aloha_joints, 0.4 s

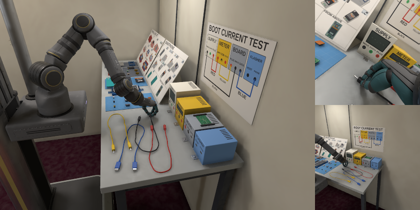R joints 139 -46 123 129 -54 -47 82, 484 -25 19, 10 24 -97, 99 -11 7, 4, tips 14 33 104, 18 47 105, 3 51 106. Torso joints 520. Base. Camera 307 -847 541, 22 84 -49, 97 -24 2
[2.426, -0.801, 2.149, 2.245, -0.936, -0.821, 1.430, 0.05, 0.014, 0.033, 0.104, 0.018, 0.047, 0.105, 0.003, 0.051, 0.106, 0.520, 0.000, 0.000, 0.000]

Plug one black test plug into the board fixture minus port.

[2.374, -0.675, 2.080, 2.277, -1.036, -0.751, 1.529, 0.00, 0.015, 0.052, 0.095, 0.017, 0.039, 0.101, 0.004, 0.041, 0.101, 0.520, 0.000, 0.000, 0.000]
